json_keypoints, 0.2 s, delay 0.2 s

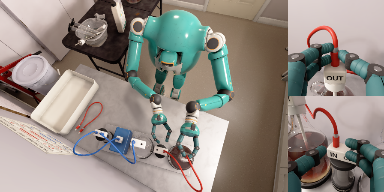R 640 130 181, 86 48 -17, 49 -87 2, 30, tips 0 -24 146, 12 23 147, -12 23 147. L 676 256 287, 99 12 -1, 12 -99 -4, 6, tips 0 11 144, 12 -11 146, -12 -13 147. Base. Camera 746 148 1006, -35 -24 -90, -37 92 -10
{"right": {"points": [536.4, 72.4, 200.6, 627.7, 151.7, 180.2, 652.1, 107.9, 181.3], "thumb": [0.0, -24.2, 145.8], "index": [11.5, 22.9, 147.0], "middle": [-11.5, 23.2, 146.8]}, "left": {"points": [557.1, 241.5, 289.2, 677.8, 242.8, 286.9, 674.6, 268.9, 287.9], "thumb": [0.0, 11.0, 144.1], "index": [11.5, -11.3, 146.2], "middle": [-11.5, -13.3, 147.0]}, "base": [0.0, 0.0, 0.000]}

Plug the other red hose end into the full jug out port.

{"right": {"points": [536.8, 72.6, 199.6, 628.0, 151.8, 179.0, 652.5, 108.1, 180.1], "thumb": [0.0, -23.9, 145.7], "index": [11.5, 23.1, 146.9], "middle": [-11.5, 22.9, 146.8]}, "left": {"points": [559.5, 242.2, 290.5, 679.8, 247.0, 287.7, 677.4, 266.9, 288.4], "thumb": [0.0, -29.4, 111.7], "index": [11.5, 23.8, 124.3], "middle": [-11.5, 23.5, 124.3]}, "base": [0.0, -0.1, 0.000]}
